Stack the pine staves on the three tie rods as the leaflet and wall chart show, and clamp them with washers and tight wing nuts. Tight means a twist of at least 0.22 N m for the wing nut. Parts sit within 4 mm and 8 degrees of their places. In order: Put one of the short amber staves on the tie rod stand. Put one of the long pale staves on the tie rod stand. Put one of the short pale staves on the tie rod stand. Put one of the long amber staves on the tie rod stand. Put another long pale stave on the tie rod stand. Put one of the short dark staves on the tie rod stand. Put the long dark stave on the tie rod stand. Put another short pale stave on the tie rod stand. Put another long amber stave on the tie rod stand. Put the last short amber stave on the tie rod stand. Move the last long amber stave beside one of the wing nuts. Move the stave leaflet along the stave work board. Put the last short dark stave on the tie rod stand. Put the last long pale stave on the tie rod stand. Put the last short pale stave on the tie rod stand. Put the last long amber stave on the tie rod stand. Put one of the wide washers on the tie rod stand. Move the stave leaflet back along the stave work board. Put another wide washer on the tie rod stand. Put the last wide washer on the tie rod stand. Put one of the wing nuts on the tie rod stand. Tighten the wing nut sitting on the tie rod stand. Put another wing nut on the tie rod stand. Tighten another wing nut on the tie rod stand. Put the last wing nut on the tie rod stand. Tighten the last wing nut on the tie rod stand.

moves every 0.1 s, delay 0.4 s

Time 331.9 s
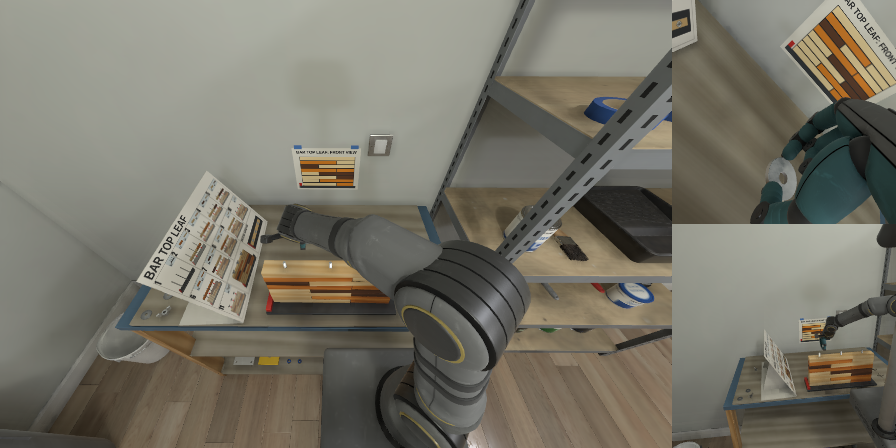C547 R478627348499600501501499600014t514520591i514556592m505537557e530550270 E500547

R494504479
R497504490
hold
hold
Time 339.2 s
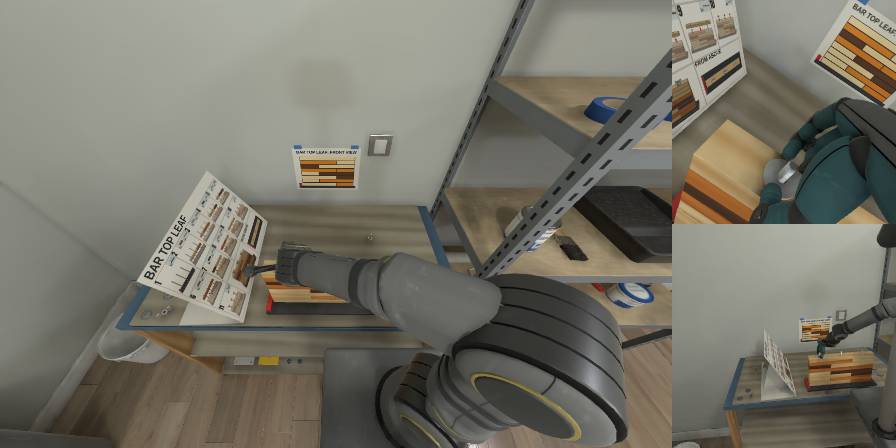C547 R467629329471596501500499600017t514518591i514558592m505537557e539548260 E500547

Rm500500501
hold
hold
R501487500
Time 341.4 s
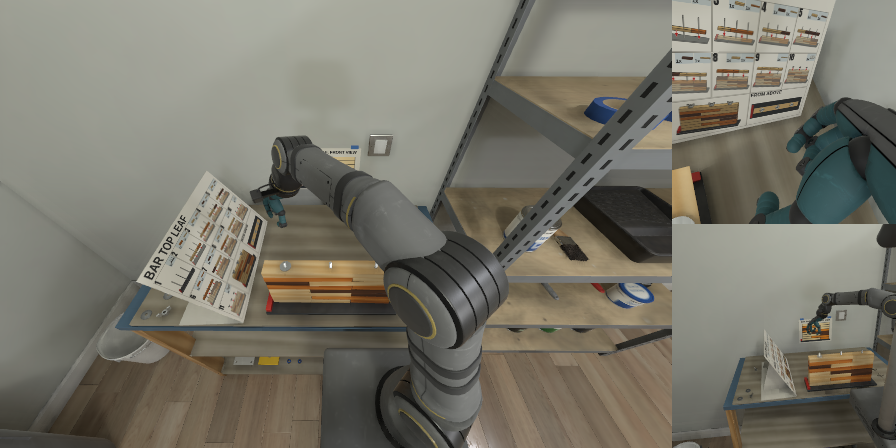C547 R464603345500596473437521575026t513513590i513565592m505537562e528552275 E500547

R527486508499482494500
R520490506499487496500
hold
hold
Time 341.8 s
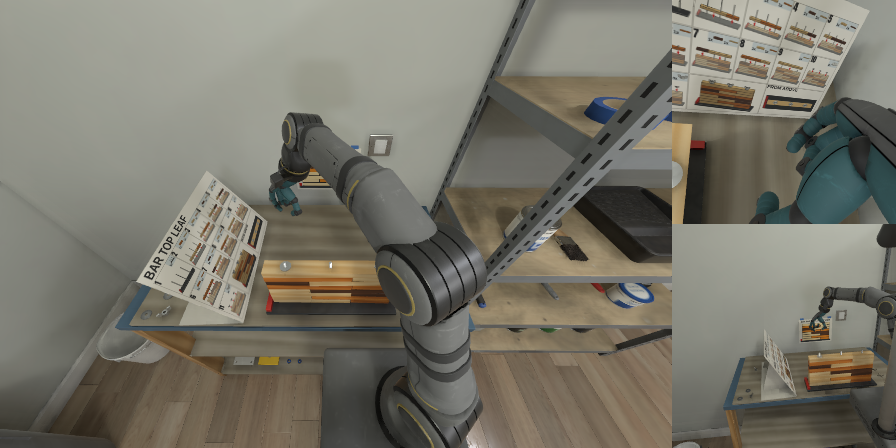C547 R474598348517595473422530555026t513513590i513565592m505537562e526554281 E500547

hold
hold
B500502500
B500509500
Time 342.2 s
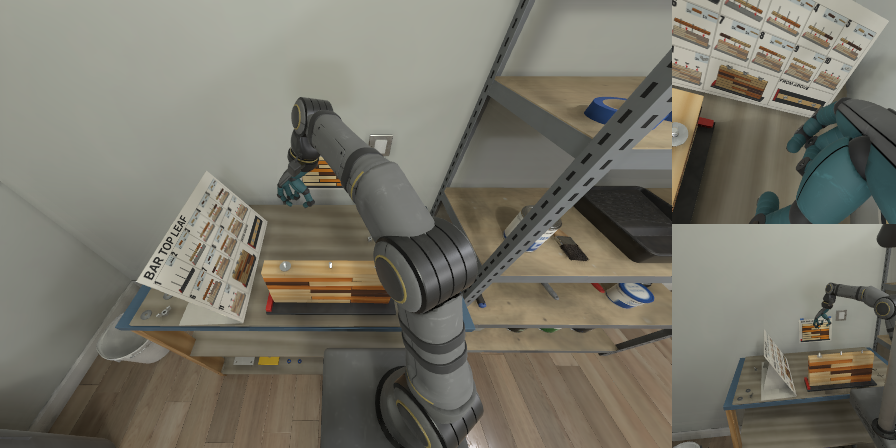C547 R478595349524594475417533545026t513513590i513565592m505537562e526555283 E500547

B500519500
B500530500
B500540501
B500549501
B500557501
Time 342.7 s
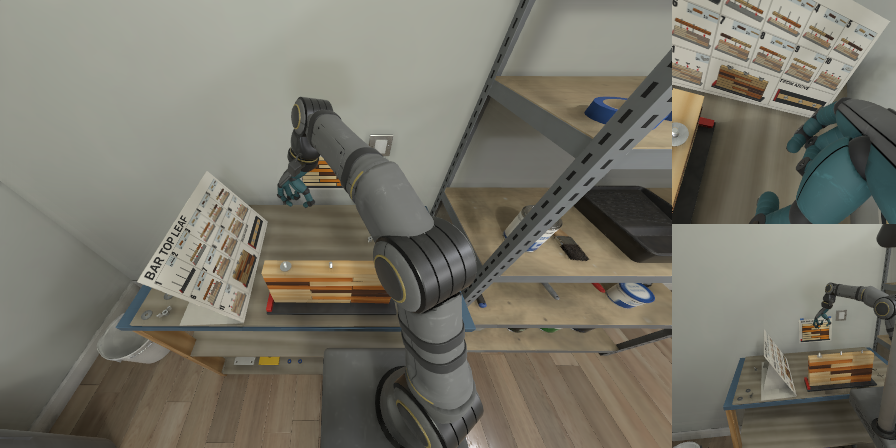C547 R478595350524594475417533545026t513513590i513565592m505537562e524555283 E500547

B500563500
B500568501
B500571501
B500573501
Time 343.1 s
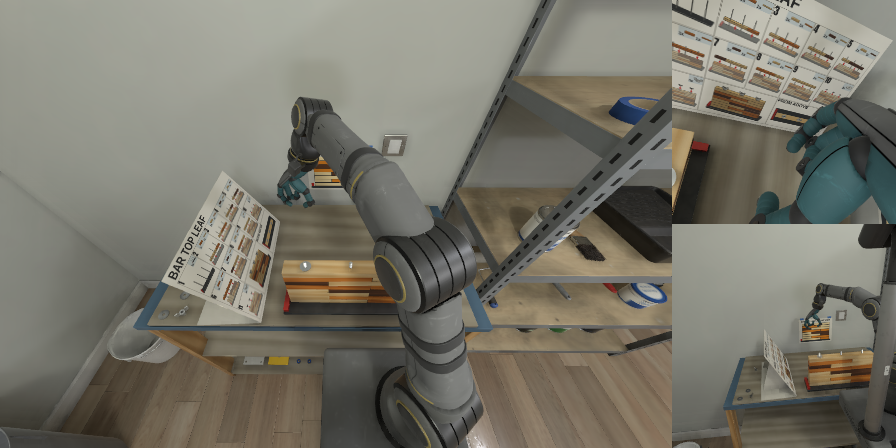C547 R478595350524594475417533545026t513513590i513565592m505537562e522555283 E500547

B500573500
B500572501
B500569501
B500564501
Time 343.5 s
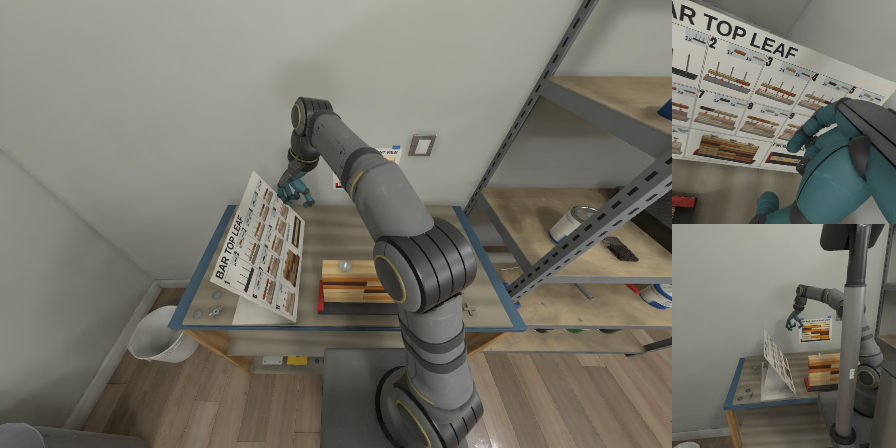C547 R478595350524594475417533545026t513513590i513565592m505537562e526555283 E500547

B500557500
B501549500
B501541500
B500532501
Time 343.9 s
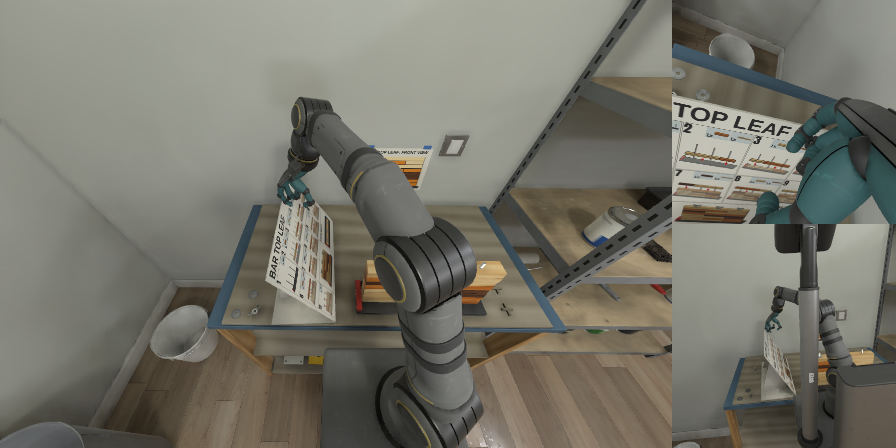C547 R479595350524594475417533545026t513513590i513565592m505537562e526555284 E500547

B500521501
B500510500
hold
hold
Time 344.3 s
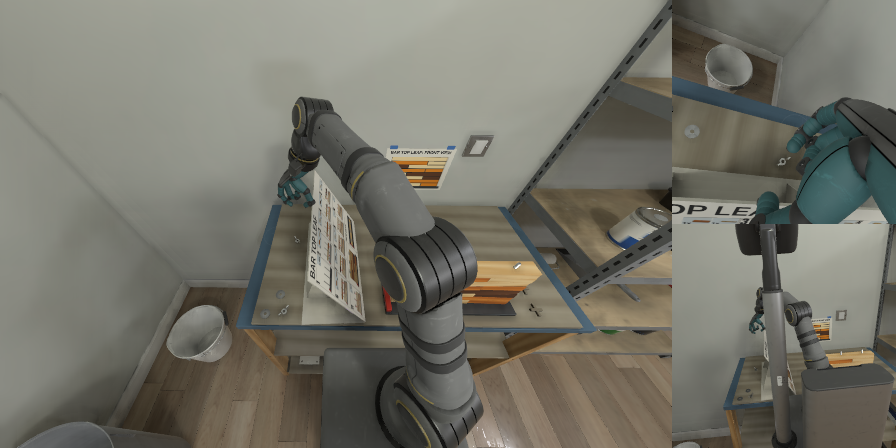C547 R479595349524594475417533545026t513513590i513565592m505537562e525555283 E500547

hold
hold
R502500506500494498500
R505500512500488496500
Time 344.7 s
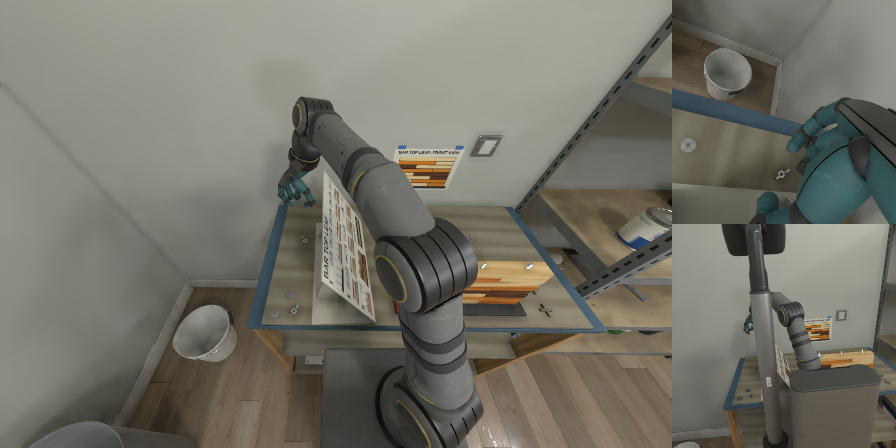C547 R479595350524594475417533545026t513513590i513565592m505537562e526555283 E500547

R507503516500482494500
R508505515501480493500
R508507512501480493500
R508507510502480493500
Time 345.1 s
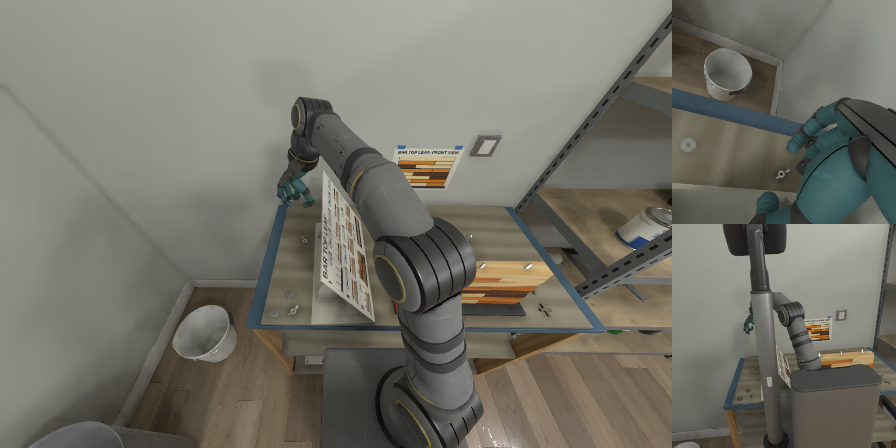C547 R479595350524594475417534544026t513513590i513565592m505537562e526556284 E500547

R509508509502480493500
R509509509503479493500
R510510509503479493500
R510511509503481493500
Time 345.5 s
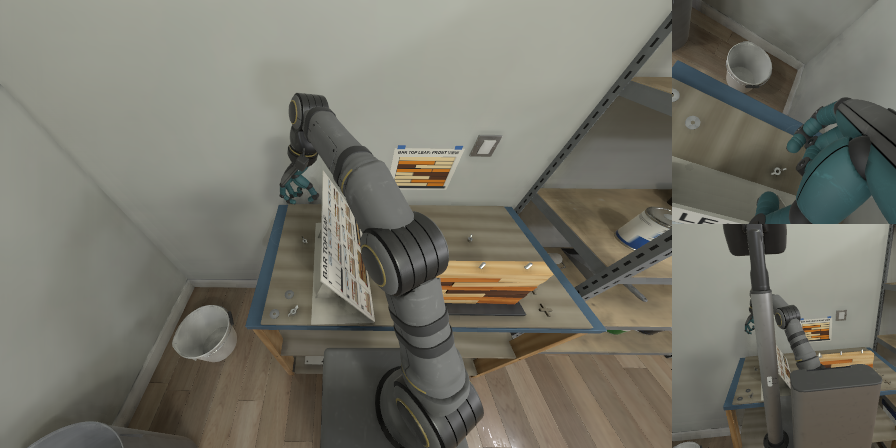C547 R481597355536592482412540526026t513513590i513565592m505537562e523560291 E500547

R508508507502487495500
hold
hold
hold
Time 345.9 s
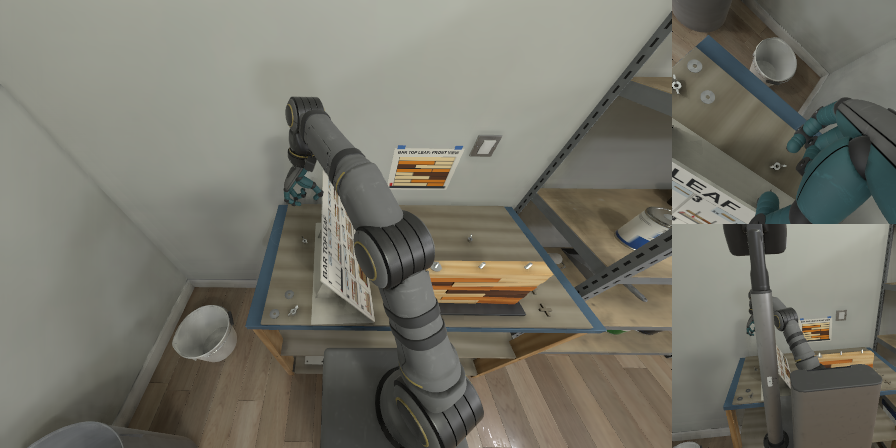C547 R484600359547588496412547504026t513513590i513565592m505537562e521564295 E500547

hold
Rt500500501i500501501m500500501
Rt500497506i500506507m499501510
Rt502489512i501515512m499510527
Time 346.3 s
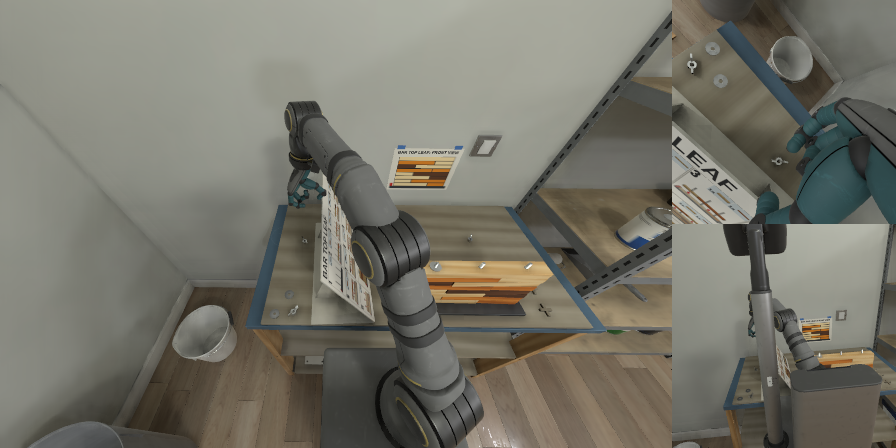C547 R486602360550586502414550497026t513513590i513565592m505537562e520564296 E500547

Rt500481512i503519511m498535540
Rt499481507i504514506m499546533
Rt499488502i503508501m499539516
Rt499495500i502503500m500522502
Rt500498499m500512499
hold
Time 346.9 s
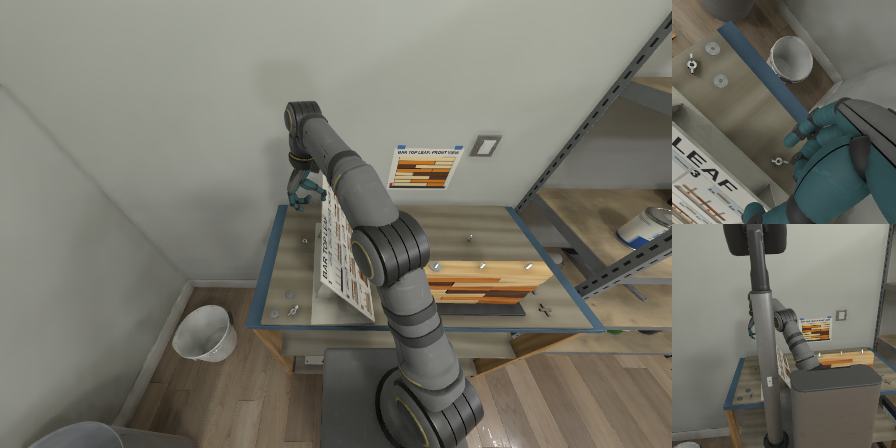C547 R486602360550586502414550497048t515503602i514581604m504545590e520564295 E500547

hold
hold
hold
hold
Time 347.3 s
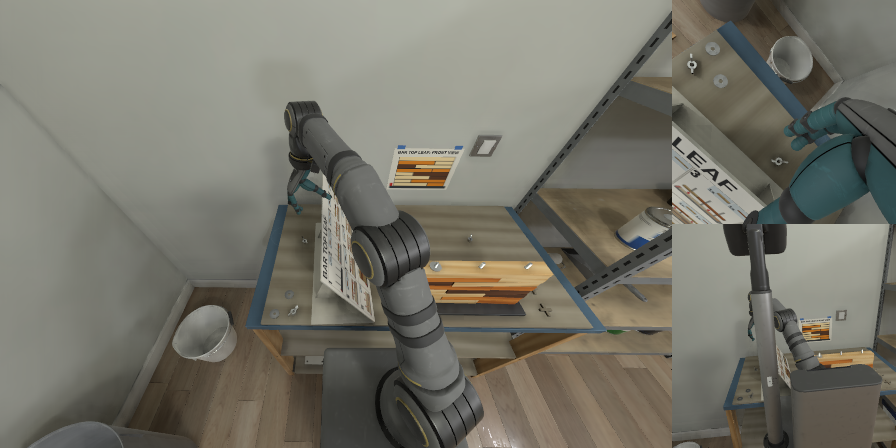C547 R486602360550586502414550497081t513491604i517589604m503586605e520564295 E500547

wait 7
R505504500t499509502i500496501m500497500
R510510500t499515502i500491501m500491500
R515519500t500516501i500489500m500488500
R518526501t500512500m500488500
R518528501t500510500m500488500
R517525501t500506500i500495499m500488500
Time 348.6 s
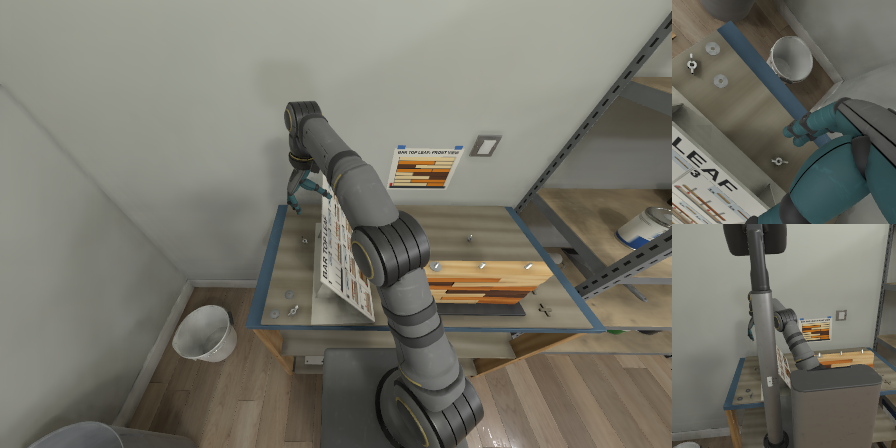C547 R486602360550586502414550497081t513491603i517587605m503589605e520564295 E500547

R511517500t500505500i500491500m500495500
R506508500i500495500m500495500
Ri500495500
Rt500503500i500499500m500498500
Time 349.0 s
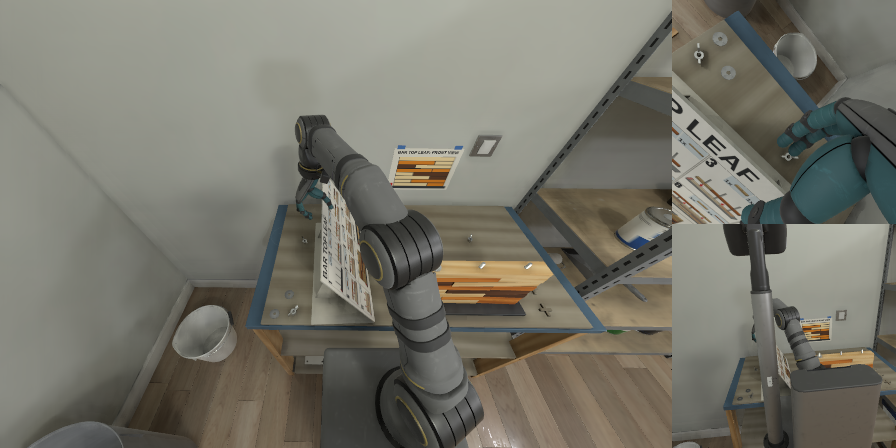C547 R491609360550586502414550497054t513508605i517575605m503575605e523561293 E500547

Rt501510498i500494499m500496499
Rt500501500i500498500m500499500
Rt500502500i500495500m500495500
Rt499502501i500496501
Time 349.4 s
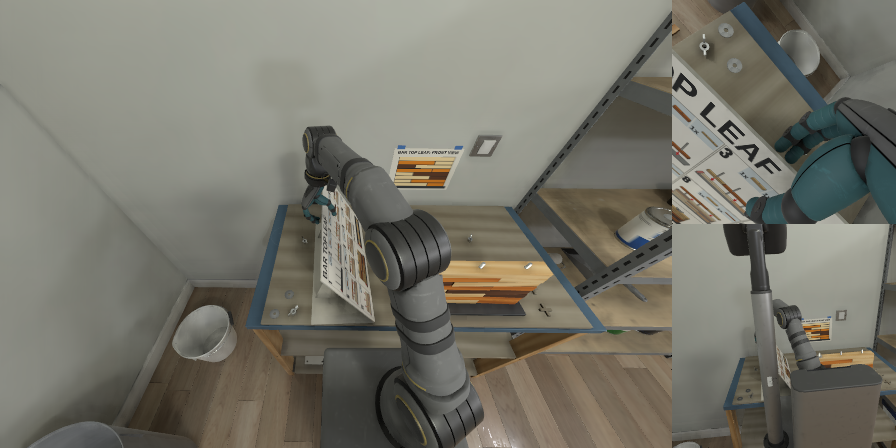C547 R493614360550586502414550497043t513513605i517568605m503567605e524560292 E500547

Ri501495500m500495500
Rt500504500i501495500m500495500
Rt500505500i500494500m500495500
Rt500505500i500495500m500495500
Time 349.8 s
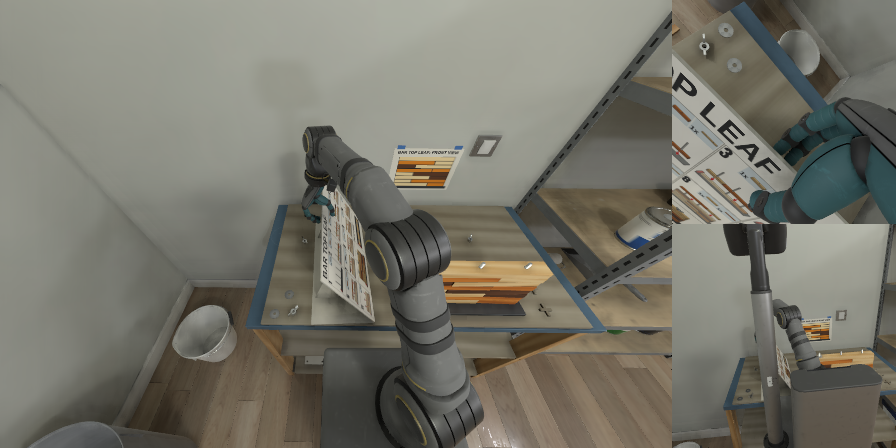C547 R493614360550586502414550497035t513517604i517564605m503564605e524560292 E500547

Rt500505500i500494500m500495500
Rt500504500i500494500m500495500
Rt500505500i500494500m500495500
Rt500505500i500494500m500495500
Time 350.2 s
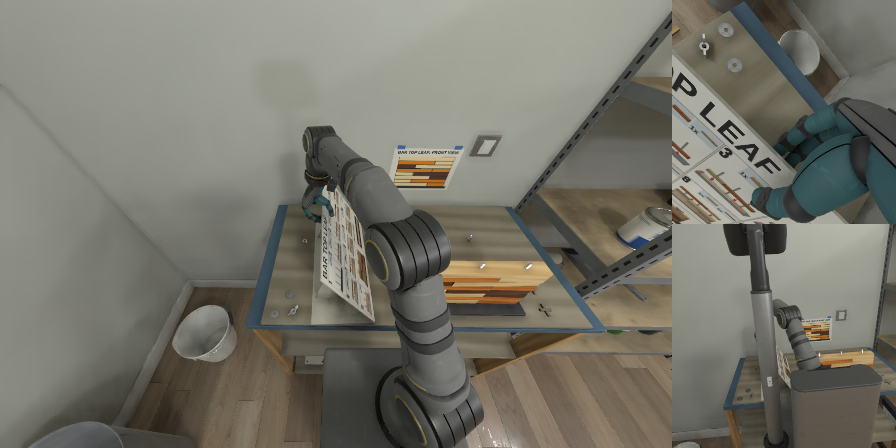C547 R493614360550586502414550497023t513522605i518557606m504557605e524560292 E500547

Rt500505500i500494500m500495500
Rt500505500i500494500m500495500
Rt500505500i500494500m500495500
Rt500505500i500498499m500495500
